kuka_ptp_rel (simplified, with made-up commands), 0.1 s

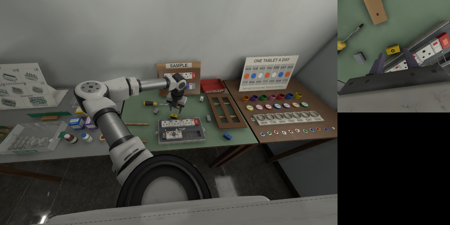R joints -43 97 102 110 87 77 -39, 698 -85 76, -1 1 -100, -46 -89 0, 52. Torso joints 665. Base. Head -4 53. Camera 244 -6 649, 61 -5 -79, -8 -100 0

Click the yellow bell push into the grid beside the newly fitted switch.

PTP_REL {A1 0.43, A2 -0.38, A3 0.31, A4 -1.23, A5 0.10, A6 -0.19, A7 -1.46}
